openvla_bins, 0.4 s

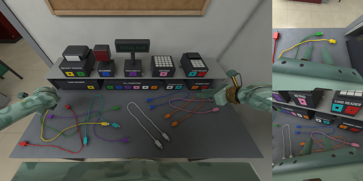R 333 13 530, -36 -3 93, 85 -43 31, 35. L -509 94 594, -61 31 73, 29 -77 56, 33. Base. Head 0 53. Camera 628, 0 -60 -80

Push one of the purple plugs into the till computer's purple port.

128 128 128 128 128 128 80 115 153 141 123 131 80 76 128 128 128 128 128
